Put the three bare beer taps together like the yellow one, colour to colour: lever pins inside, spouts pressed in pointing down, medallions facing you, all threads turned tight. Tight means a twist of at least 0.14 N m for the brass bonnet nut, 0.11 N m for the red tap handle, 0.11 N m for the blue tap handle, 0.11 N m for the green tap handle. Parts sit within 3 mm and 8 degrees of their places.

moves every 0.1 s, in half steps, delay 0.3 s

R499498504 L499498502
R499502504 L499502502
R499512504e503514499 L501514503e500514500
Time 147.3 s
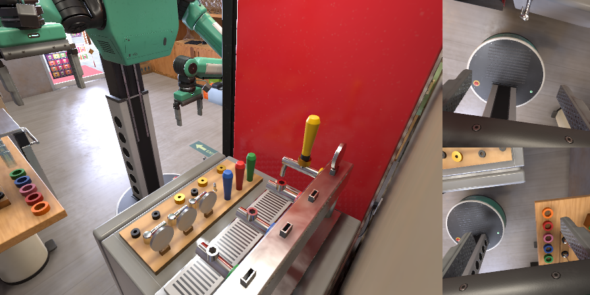C533 R410543372500600500439500421110e320506391 L465613479500600501438501422110e525575547

R501528504e503530499 L501530504e500532500
R501540503e503540499 L499542504e500542500
R501548503e501542498 L499550502e499542502
R499546504e500540500 L499546502e499540502
R499536504e500536500 L499536504e501538498
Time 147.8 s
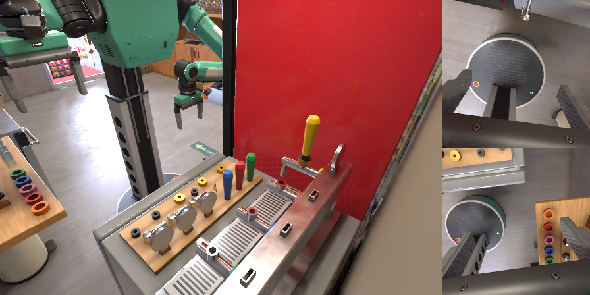C533 R410548372500600501439501421110e320510391 L465618479500600501438501422110e525578547

R499534504e503538499 L499536504e501540498
R499538504e503540499 L501540503e501540498
R499540504e503540499 L501540503e500540500
R501536503e503538499 L499536502e501538498
R499536502e503538499 L499536502e501540498
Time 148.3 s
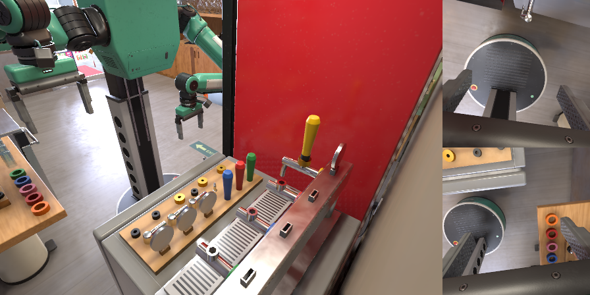C533 R410560372500600501439501421110e320521391 L465630479500600501438501422110e525589548

R499536504e503540499 L499538502e501542498
R499530504e503540499 L499532502e501540496
R499518504e505530497 L499520504e501530496
hold
R501498504
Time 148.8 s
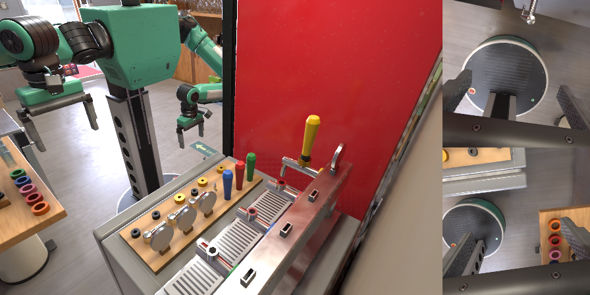C533 R410571372500600501439501421110e320532391 L465641479500600501438501422110e525601548

hold
hold
hold
R518502516500502500492 L516486508500498500500e522478503
R538506532500502500477 L537470515500494500500e545450511
R558510549498504499500 L559456526500490500500e564424523
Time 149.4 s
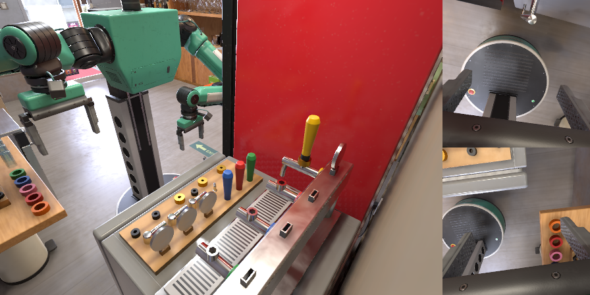C533 R410572372500600501439501421110e320536391 L465643479500600501438501422110e525604547

R571514564498506499484 L571448534498488499500e559426543
R577514572500506500500 L585442537498488499500
R485496482500498500500 L503504503502500501500 B500500501
L503500503500500500500
hold
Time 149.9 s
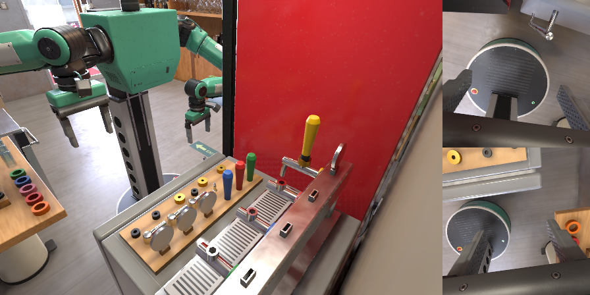C533 R420575382500600500436500423071e329531386 L473636482501600501442501419110e534593551

L506500502
hold
R508498509499500502460 L499504508
R520502522500502500460 L487518521500496500500
R536506537500502500465 L478534541500494500500
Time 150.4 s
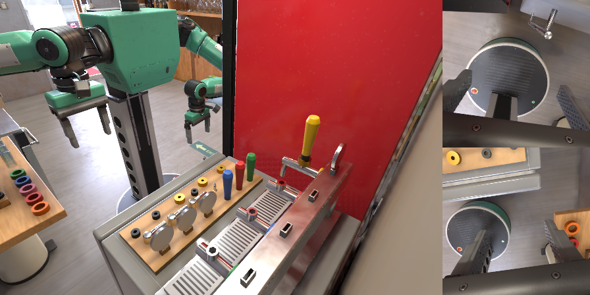C533 R418575379501600500437500423071e327532387 L473636482501600501442501419110e534593551

R551508557500504500500 L478546566500492500500
R562510573500506500500e567464476 L489554585500490500500
R567510584e575456477 L506556595500490500500
R567510584500504500500 L523550596498490499500
R564512587501506498500 L533544596498488499500
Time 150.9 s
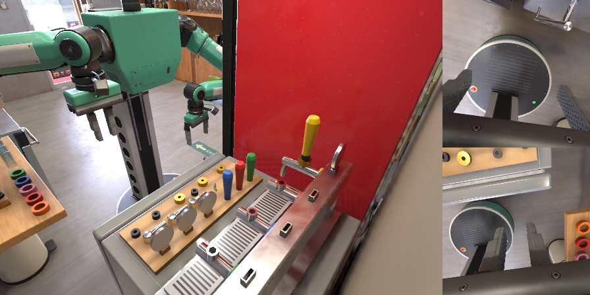C533 R426576386500600500435500424025e334529384 L471643490501600501445501417110e533597557

R559514589501506498500 L542536594500488500500
R554512592500504500500e596468490 L549530594500490500500
R551512593500504500500e601466496 L555526594500490500500
R548510596501504498500e602470503 L559520594500488500500
R541510598501504498500 L562514592500488500500
